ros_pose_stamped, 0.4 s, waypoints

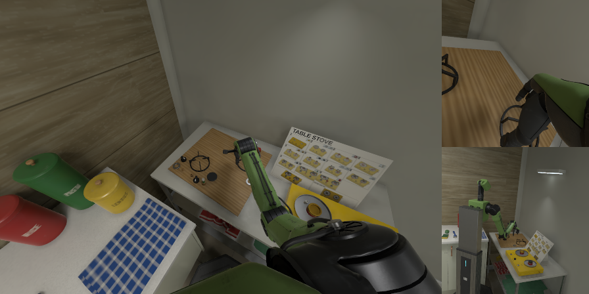R 576 -262 980, 1 0 -100, 94 -33 1, 48, tips 15 4 124, 15 90 126, 6 44 74, -10 40 66. Base. Head -18 48. Camera 125 -24 1614, 64 -21 -74, -31 -95 0
pose: {position: {x: 0.5762, y: -0.2625, z: 0.9804}, orientation: {x: 0.815, y: 0.579, z: 0.003, w: 0.003}}
gripper: {position: 0.0481}
thumb: {thumb_x: 0.0150, thumb_y: 0.0038, thumb_z: 0.1241}
index: {index_x: 0.0152, index_y: 0.0901, index_z: 0.1256}
middle: {middle_x: 0.0063, middle_y: 0.0436, middle_z: 0.0739}
ring: {ring_x: -0.0102, ring_y: 0.0399, ring_z: 0.0660}
base: {forward: 0.0000, left: 0.0000, turn_left: 0.000}
head: {pan: -0.315, tilt: 0.838}

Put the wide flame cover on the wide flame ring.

pose: {position: {x: 0.5751, y: -0.2642, z: 0.9801}, orientation: {x: 0.815, y: 0.579, z: 0.004, w: 0.002}}
gripper: {position: 0.0480}
thumb: {thumb_x: 0.0151, thumb_y: 0.0036, thumb_z: 0.1241}
index: {index_x: 0.0153, index_y: 0.0901, index_z: 0.1256}
middle: {middle_x: 0.0063, middle_y: 0.0432, middle_z: 0.0740}
ring: {ring_x: -0.0102, ring_y: 0.0399, ring_z: 0.0661}
base: {forward: 0.0000, left: 0.0000, turn_left: 0.059}
head: {pan: -0.311, tilt: 0.838}
